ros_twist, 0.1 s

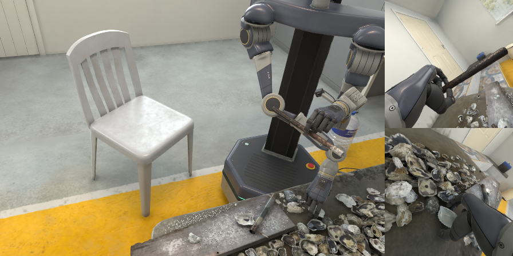R 386 239 17, 3 9 -100, 98 -21 2, 62, tips 15 8 124, 24 86 125, 6 85 125, -10 40 66, -21 39 60. L 449 108 389, 66 -29 -69, -64 27 -72, 2, tips 19 -37 105, 18 -62 107, 6 -45 63, -10 -43 56, -22 -42 50. Camera 1341 105 1021, -72 -32 -61, -45 89 5

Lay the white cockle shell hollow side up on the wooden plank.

right_twist: {linear: {x: 0.000, y: 0.000, z: 0.000}, angular: {x: 0.00, y: 0.00, z: 0.00}}
right_gripper: {position: 0.063}
right_thumb: {thumb_x: 0.000, thumb_y: 0.000, thumb_z: 0.000}
right_index: {index_x: 0.000, index_y: 0.000, index_z: 0.000}
right_middle: {middle_x: 0.000, middle_y: 0.000, middle_z: 0.000}
right_ring: {ring_x: 0.000, ring_y: 0.000, ring_z: 0.000}
right_little: {little_x: 0.000, little_y: 0.000, little_z: 0.000}
left_twist: {linear: {x: 0.000, y: 0.000, z: 0.000}, angular: {x: 0.00, y: 0.00, z: 0.00}}
left_gripper: {position: 0.000}
left_thumb: {thumb_x: 0.000, thumb_y: 0.000, thumb_z: 0.000}
left_index: {index_x: 0.000, index_y: 0.000, index_z: 0.000}
left_middle: {middle_x: 0.000, middle_y: 0.000, middle_z: 0.000}
left_ring: {ring_x: 0.000, ring_y: 0.000, ring_z: 0.000}
left_little: {little_x: 0.000, little_y: 0.000, little_z: 0.000}
